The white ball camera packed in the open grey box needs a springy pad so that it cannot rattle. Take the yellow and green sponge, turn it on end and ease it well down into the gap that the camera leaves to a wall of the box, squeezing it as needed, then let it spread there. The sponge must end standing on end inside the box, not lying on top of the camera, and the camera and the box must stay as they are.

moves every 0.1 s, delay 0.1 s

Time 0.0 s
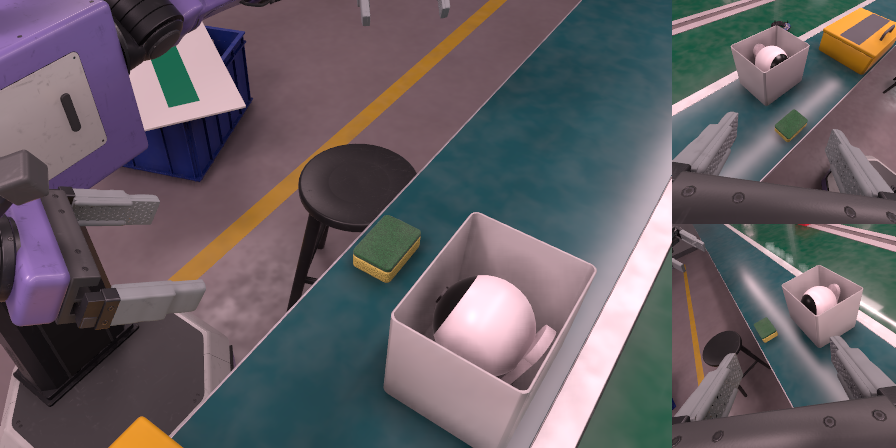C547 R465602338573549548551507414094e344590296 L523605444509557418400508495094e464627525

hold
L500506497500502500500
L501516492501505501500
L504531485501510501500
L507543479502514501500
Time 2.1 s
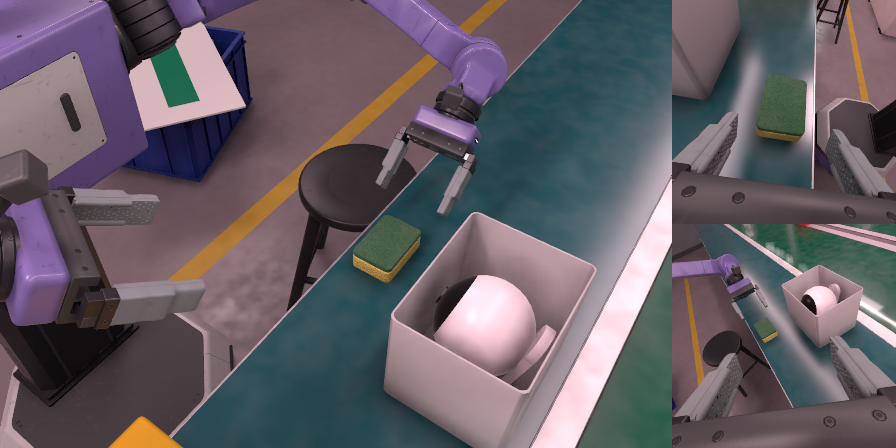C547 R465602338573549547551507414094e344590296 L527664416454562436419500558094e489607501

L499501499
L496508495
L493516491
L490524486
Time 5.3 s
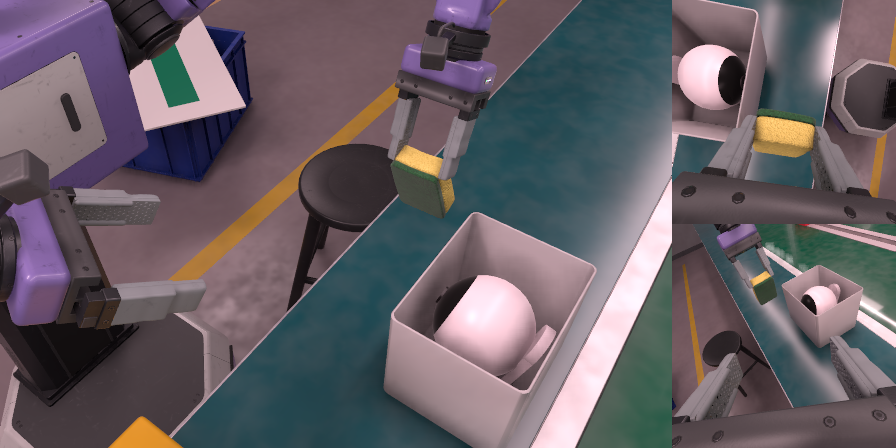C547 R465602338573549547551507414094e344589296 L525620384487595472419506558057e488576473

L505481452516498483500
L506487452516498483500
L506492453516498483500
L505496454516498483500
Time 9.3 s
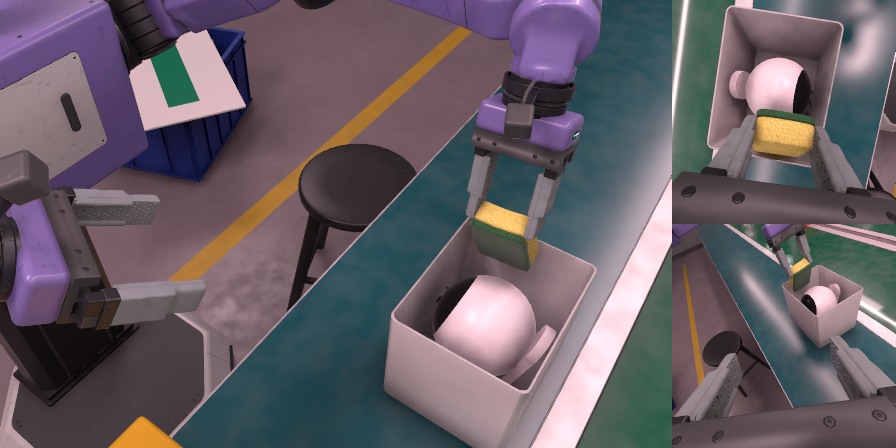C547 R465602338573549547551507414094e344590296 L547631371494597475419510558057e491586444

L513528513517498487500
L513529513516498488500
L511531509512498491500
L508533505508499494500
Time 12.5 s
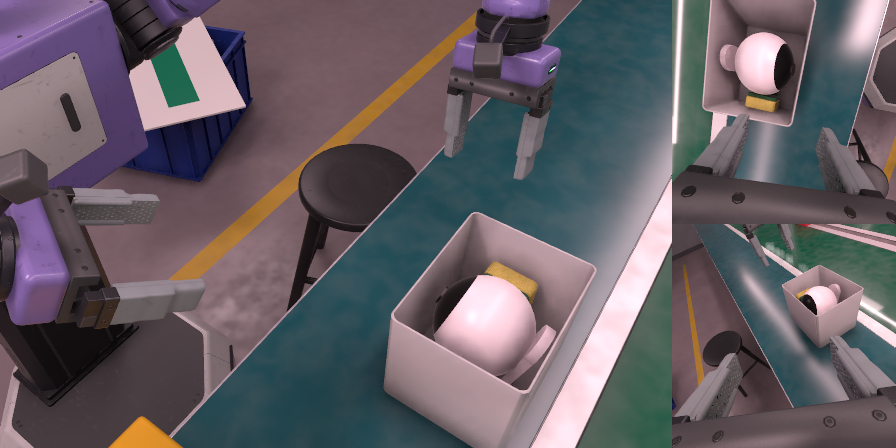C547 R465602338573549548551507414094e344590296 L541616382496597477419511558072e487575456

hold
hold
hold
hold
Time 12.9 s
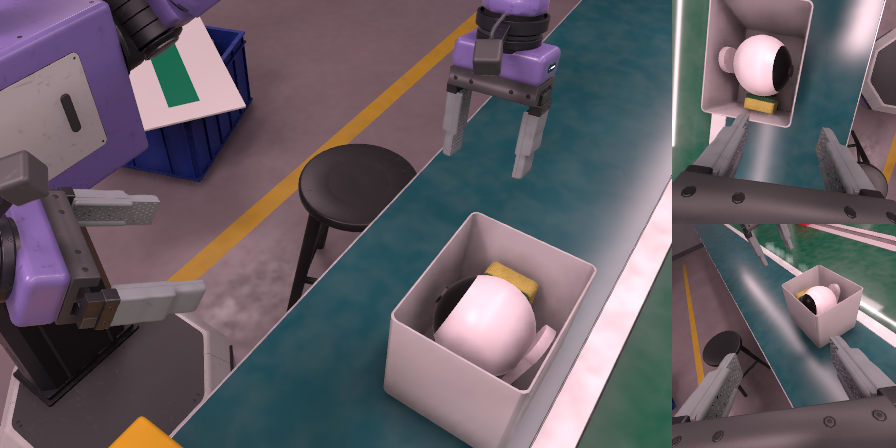C547 R465602338573549547551507414094e344590296 L541616382496597477419510558072e487575456

hold
hold
hold
hold
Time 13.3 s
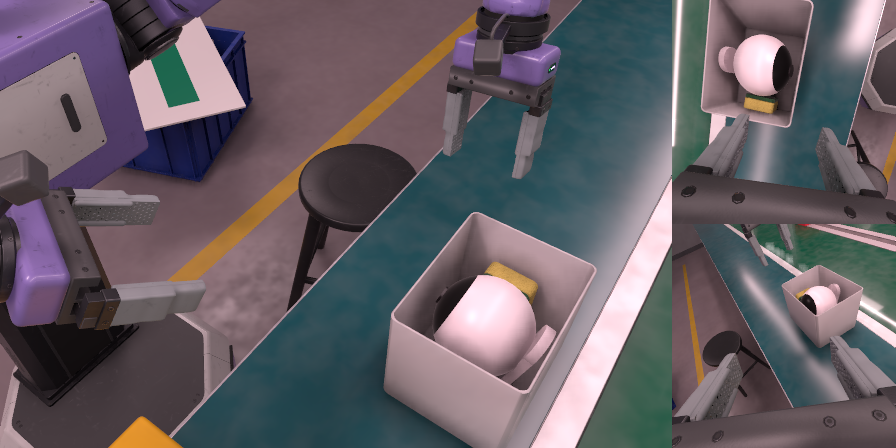C547 R465602338573549547551507414094e344590296 L541616382496597477419510558072e487575456

hold
hold
hold
hold
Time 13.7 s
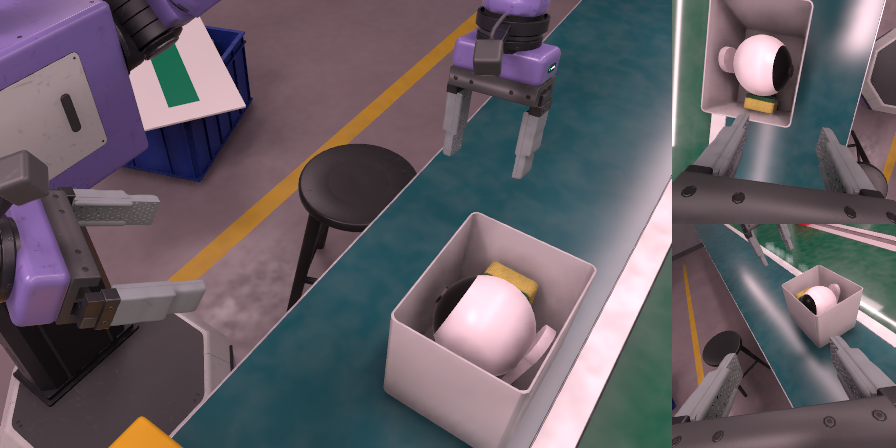C547 R465602338573549547551507414094e344590296 L541616382496597477419510558072e487575456

hold
hold
hold
hold
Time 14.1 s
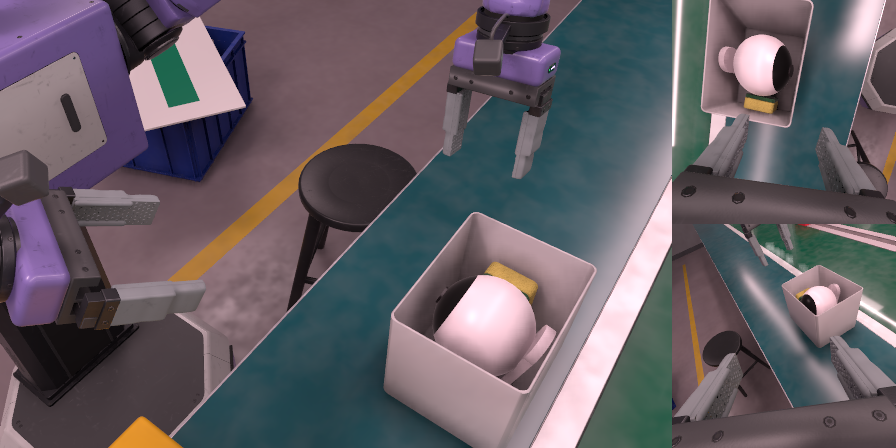C547 R465602338573549547551507414094e344590296 L541616382496597477419510558072e487575456

done
